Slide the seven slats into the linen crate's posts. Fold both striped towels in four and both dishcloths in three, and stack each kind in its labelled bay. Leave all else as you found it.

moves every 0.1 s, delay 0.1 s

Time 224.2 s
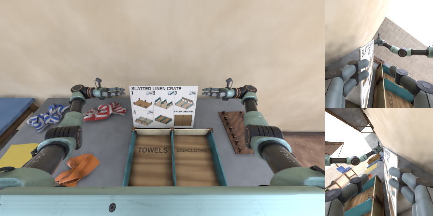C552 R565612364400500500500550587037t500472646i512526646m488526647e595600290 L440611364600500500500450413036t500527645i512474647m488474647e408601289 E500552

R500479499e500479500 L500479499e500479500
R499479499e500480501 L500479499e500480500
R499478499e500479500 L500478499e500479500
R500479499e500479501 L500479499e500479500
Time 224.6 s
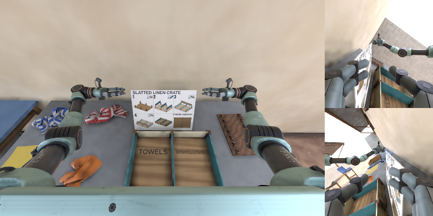C552 R565611364400500500500550587037t500472646i512526646m488526647e595600290 L440611364600500500500450413036t500527645i512474647m488474647e408601289 E500552

R500480499e500479501 L500480499e500479501
R500483499e499479501 L500483499e501479501
R500487498e498479502 L500487498e502479502
hold
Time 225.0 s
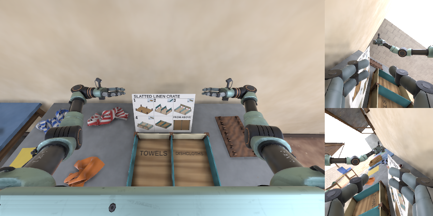C552 R564612364400500500500550587037t500472646i512526646m488526647e595598290 L440611364600500500500450413036t500527645i512474647m488474647e408600289 E500552

hold
hold
R500498500 L500498500
hold
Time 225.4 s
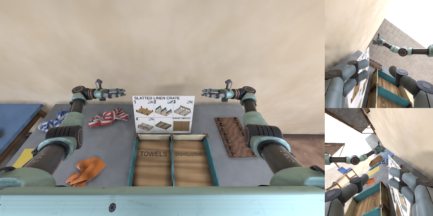C552 R564614363400500500500550586037t500472646i512526646m488526647e594599290 L440613364600500500500450413036t500527645i512474647m488474647e408601290 E500552

hold
B499502500
B498507500
B497512500
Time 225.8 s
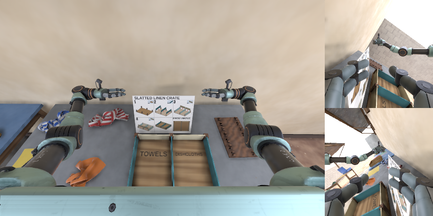C552 R564613364400500500500550587037t500472646i512526646m488526647e594599290 L440613364600500500500450413036t500527645i512474647m488474647e408601290 E500552

B495518500
B494523500
B492529500
B491533500
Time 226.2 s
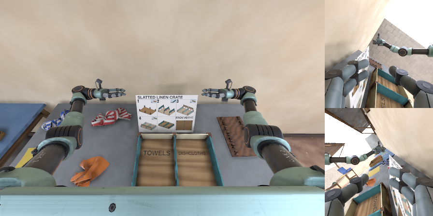C552 R564614364400500500500550586037t500472646i512526646m488526647e594599290 L440613364600500500500450413036t500527645i512474647m488474647e407601290 E500552

B489538499
B489542499
B488546500
B487550500
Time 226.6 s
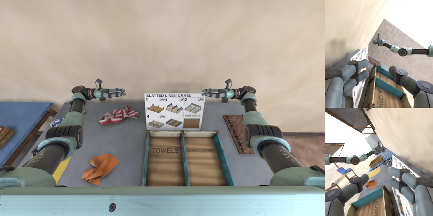C552 R564614364400500500500550587037t500472646i512526646m488526647e594599290 L440613364600500500500450413036t500527645i512474647m488474647e407601290 E500552

B485555500
B484557499
B483561500
B482563500
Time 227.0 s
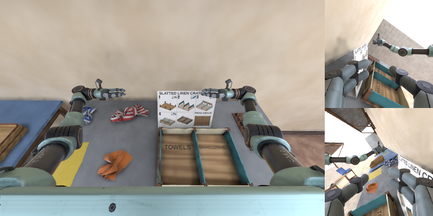C552 R564614364400500500500550586037t500472646i512526646m488526647e594599290 L440613364600500500500450413036t500527645i512474647m488474647e408601289 E500552

B482565500
B482568499
B481570499
B480572500
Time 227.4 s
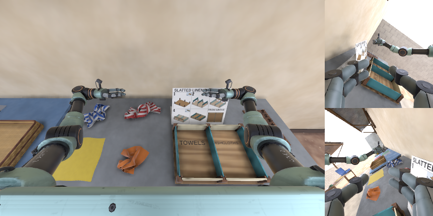C552 R564613364400500500500550587037t500472646i512526646m488526647e594599291 L440613364600500500500450413036t500527645i512474647m488474647e408601290 E500552

B480573500
B480573499
B480573499
B480575500
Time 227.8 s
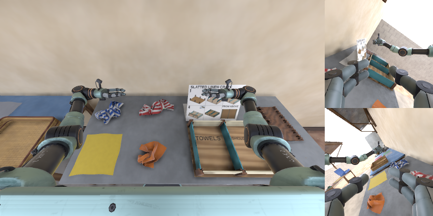C552 R565613364400500500500550587037t500472646i512526646m488526647e595599291 L440613364600500500500450413036t500527645i512474647m488474647e408601290 E500552

B480573500
B480574500
B481570499
B481568499
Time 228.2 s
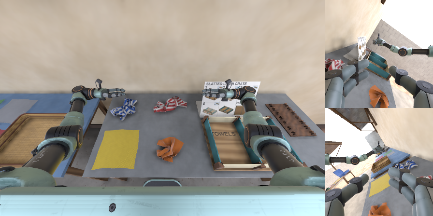C552 R565613364400500500500550587037t500472646i512526646m488526647e595599290 L440613364600500500500450413036t500527645i512474647m488474647e408601290 E500552

B482566500
B482565500
B483561500
B484558500
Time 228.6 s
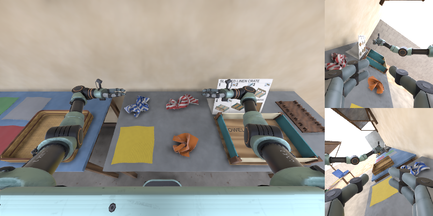C552 R564613364400500500500550587037t500472646i512526646m488526647e594599291 L440613364600500500500450413036t500527645i512474647m488474647e408601290 E500552

B485555499
B486552499
B487549500
B488543500
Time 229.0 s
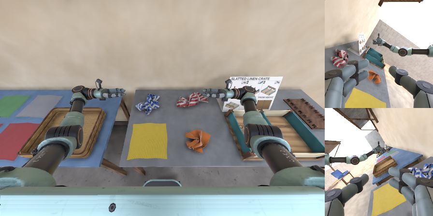C552 R564614364400500500500550586037t500472646i512526646m488526647e594599290 L440613364600500500500450413036t500527645i512474647m488474647e408601290 E500552

B489539500
B490535500
B492530500
B494525499
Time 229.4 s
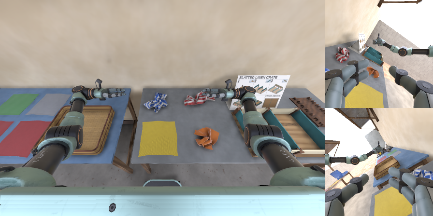C552 R565613364400500500500550587037t500472646i512526646m488526647e595599291 L440613364600500500500450413036t500527645i512474647m488474647e408601290 E500552

B495520500
B496515500
B497509500
hold
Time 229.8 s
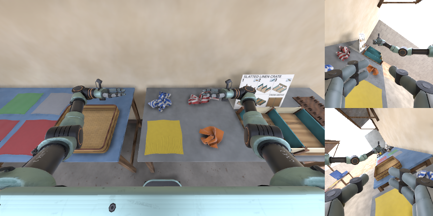C552 R565613364400500500500550586037t500472646i512526646m488526647e595599290 L440613364600500500500450413036t500527645i512474647m488474647e409601290 E500552

hold
hold
hold
hold
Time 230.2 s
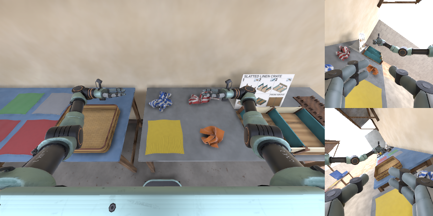C552 R564613364400500500500550586037t500472646i512526646m488526647e594599290 L440613364600500500500450413036t500527645i512474647m488474647e408601290 E500552

hold
Lt500502501i500498501m500498501
Lt500512503i500488503m500488503
Lt500527505i500472504m500472504
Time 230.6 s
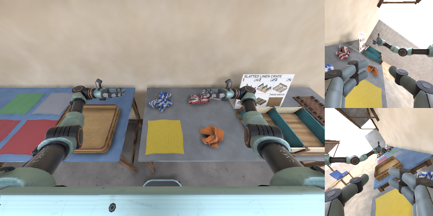C552 R565613364400500500500550587037t500472646i512526646m488526647e595599290 L440613364600500500500450413036t500527646i512474647m488474647e408601290 E500552

Lt500538501i500460500m500460500
Lt500535497
Li500478496m500478496
Lt500511496i500489497
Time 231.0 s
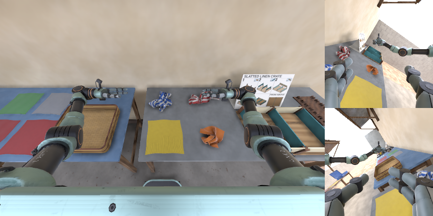C552 R565613364400500500500550587037t500472646i512526646m488526647e595599290 L440613364600500500500450413111t500565649i512437650m488437650e408601290 E500552

hold
Lt500502499m500498499
Rt500498501i500502501m500502501
Rt500488503i500512503m500512503
